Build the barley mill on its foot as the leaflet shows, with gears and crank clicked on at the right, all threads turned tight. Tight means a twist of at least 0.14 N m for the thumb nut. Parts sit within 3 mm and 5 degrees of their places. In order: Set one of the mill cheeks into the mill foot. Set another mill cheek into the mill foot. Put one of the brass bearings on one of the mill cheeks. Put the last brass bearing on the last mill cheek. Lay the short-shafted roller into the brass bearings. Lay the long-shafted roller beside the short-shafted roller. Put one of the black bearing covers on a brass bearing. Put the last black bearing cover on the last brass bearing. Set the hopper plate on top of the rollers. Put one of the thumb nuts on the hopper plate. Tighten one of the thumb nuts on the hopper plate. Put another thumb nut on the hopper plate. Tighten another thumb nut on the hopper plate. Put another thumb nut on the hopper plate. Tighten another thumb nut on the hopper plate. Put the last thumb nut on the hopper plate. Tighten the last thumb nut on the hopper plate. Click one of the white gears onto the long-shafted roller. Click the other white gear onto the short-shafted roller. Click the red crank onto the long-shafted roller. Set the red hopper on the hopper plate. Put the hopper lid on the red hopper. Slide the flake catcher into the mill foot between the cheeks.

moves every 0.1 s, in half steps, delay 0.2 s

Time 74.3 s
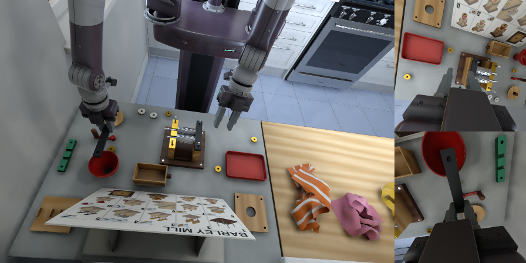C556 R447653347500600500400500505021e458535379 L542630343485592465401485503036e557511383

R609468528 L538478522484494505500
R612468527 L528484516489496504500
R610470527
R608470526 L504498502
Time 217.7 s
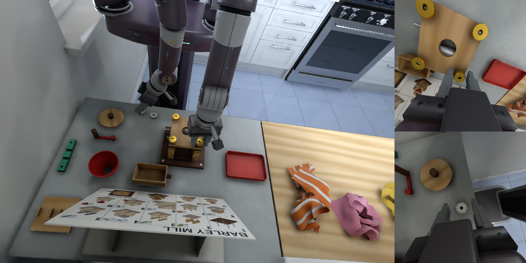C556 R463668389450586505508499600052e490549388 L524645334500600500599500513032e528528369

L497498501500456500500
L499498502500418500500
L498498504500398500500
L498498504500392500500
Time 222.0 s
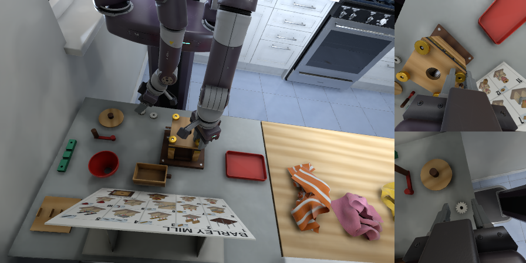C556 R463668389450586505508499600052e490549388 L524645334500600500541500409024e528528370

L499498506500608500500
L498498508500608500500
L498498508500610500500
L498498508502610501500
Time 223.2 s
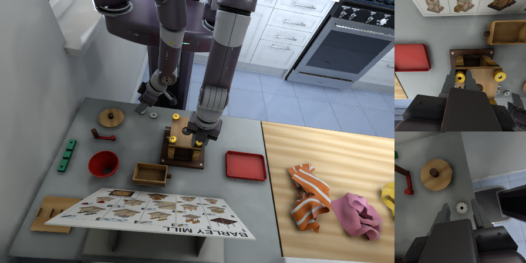C556 R463668389450587505508499600052e490549388 L524645333500600499406500535024e528528370

L504498509502608496500
L504498509502608496500
L504498509501608498500
L505498507501608498500
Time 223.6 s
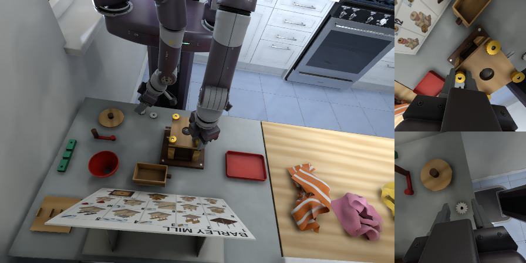C556 R463668389450587505508499600052e490549388 L524645334499600499459500591024e528528370

L505498507501606498500
L506498505501608498500
L506498505501608498500
L506498505499608497500
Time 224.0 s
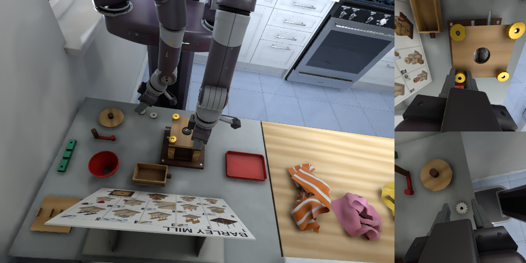C556 R463668389450587505508499600052e490549388 L524645334500600500536500593024e528528370

L504498504498608499500
L504498504500600500500
L504498504501566498500
L503498504
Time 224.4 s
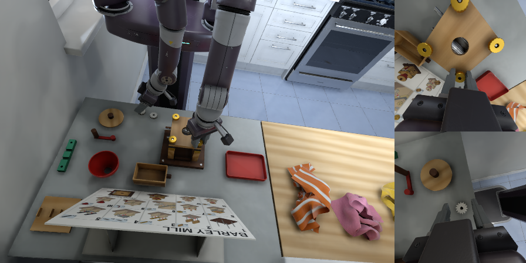C556 R463668389450587505508499600052e490549388 L524645334500600499591500541024e528528370

hold
hold
L503498504500500500510
L503498504500500500509
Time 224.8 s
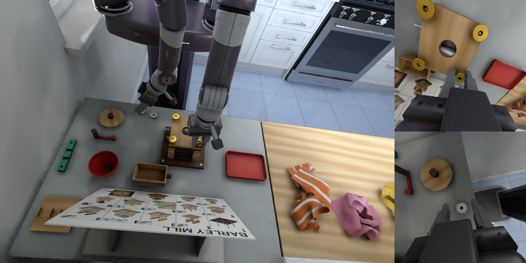C556 R463668389450587505508499600052e490549388 L524645334500600500599500513024e528528370

hold
hold
L499498502501476498500
L497498501501434498500
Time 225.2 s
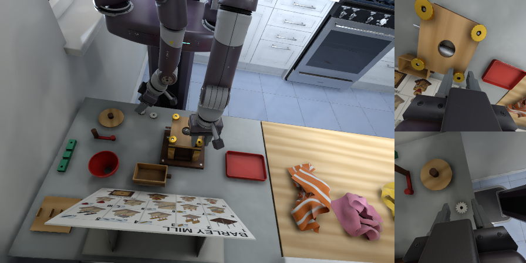C556 R463668389450586505508499600052e490549388 L525645335500600500599500513033e528528370

L497498501500404500500
L499498502500392500500
L499498502500392500500
L499498502498392499500
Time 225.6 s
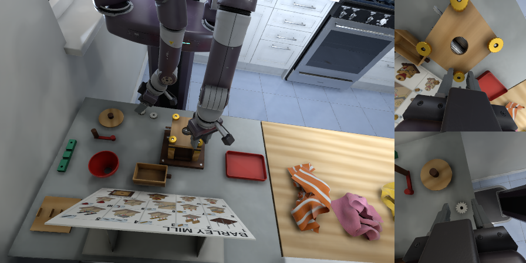C556 R463668389450586505508499600052e490549388 L524645335500600500581500559033e528528370

L497498501498392499500
L497498501500390500500
L499498502500392500500
L499498502500394500500
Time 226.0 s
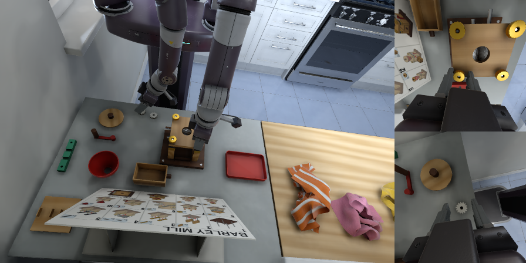C556 R463668389450586505508499600052e490549388 L524645334500600499515501599033e528528370

L499498502500392500500
L499498502500392500500
L499498502500392500500
L499498502500392500500
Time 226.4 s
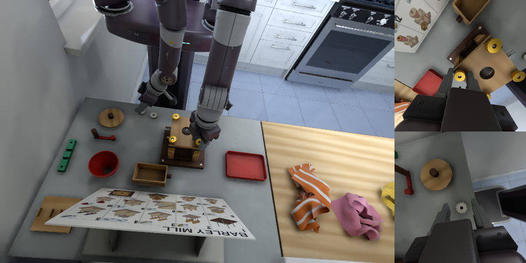C556 R463668389450586505508499600052e490549388 L524645334500600500441500581033e528528370

L499498502500392500500
L499498502500390500500
L497498501500392500500
L497498501500392500500
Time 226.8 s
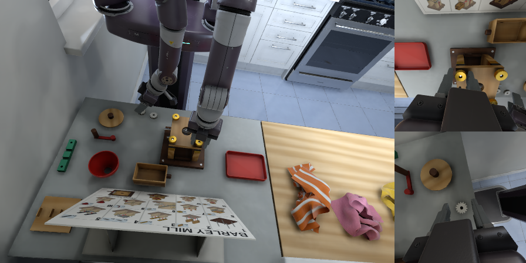C556 R463668389450586505508499600052e490549388 L524646334500600500401500516033e528528370

L499498502500392500500
L499498502498392499500
L499498502498394499500
L498498504500394500500
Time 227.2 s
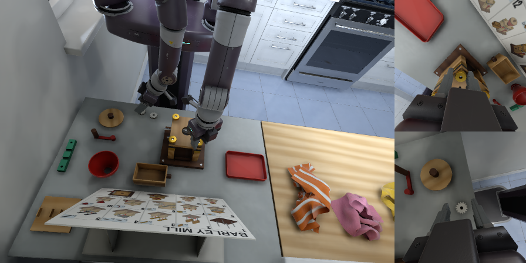C556 R463668389450586505508499600052e490549388 L524645334500600500420500441033e528529370

L499498502500392500500
L499498502500392500500
L499498502498392499500
L499498502498392499500
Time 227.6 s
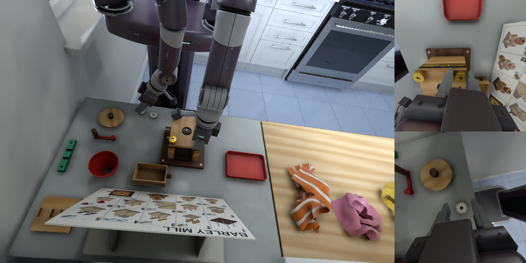C556 R463668389450586505508499600052e490549388 L524646334500600500484500401033e528529370

L499498502500392500500
L499498502499392502500
L499498502498416499500
L499498502500458500500
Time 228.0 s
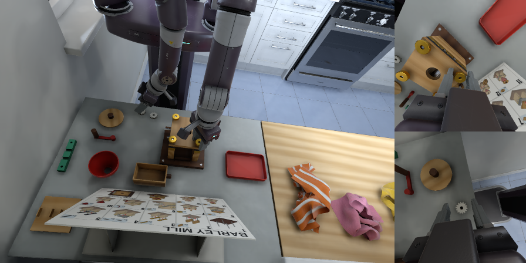C556 R463668389450586505508499600052e490549388 L524646334500600500559500419033e528529370

L496498503500488500500
hold
L499498502500502500467
hold
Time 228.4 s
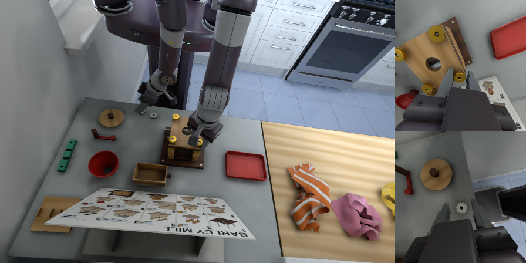C556 R463668389450586505508499600052e490549388 L524646334500600500580500440033e528529370

hold
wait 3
L499498502500544500500
L499498502500586500500
L498498504500606500500
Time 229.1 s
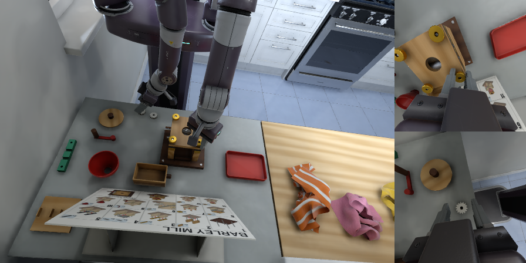C556 R463668389450587505508499600052e490549388 L524646334500600500579500439024e528529370

L498498504500608500500
L498498504500608500500
L499498506500608500500
L499498506500606500500
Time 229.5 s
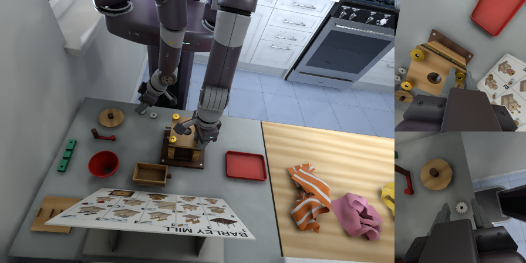C556 R463668389450586505508499600052e490549388 L524646334500600500522500402024e528529370

L499498506500608500500
L499498506500608500500
L498498508500610500500
L500498509500608500500
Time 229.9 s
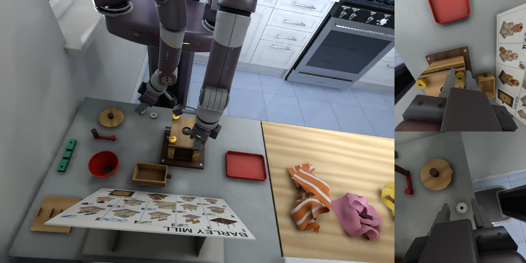C556 R463668389450586505508499600052e490549388 L524646334500600500447500415024e528529370

L500498509500608500500
L500498509503608499500
L500498509503608499500
L502498510503606499500
